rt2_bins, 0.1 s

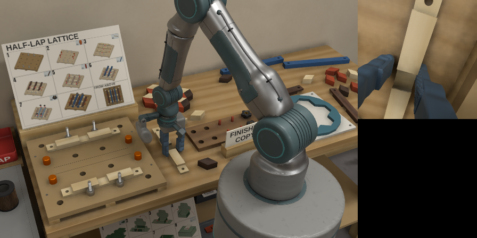R 449 145 13, 0 0 -100, -1 100 0, 39. Base. Camera -657 631 1077, 72 -34 -60, -41 -91 2

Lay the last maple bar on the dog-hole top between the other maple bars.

0 128 128 128 128 128 128 255 128 128 128
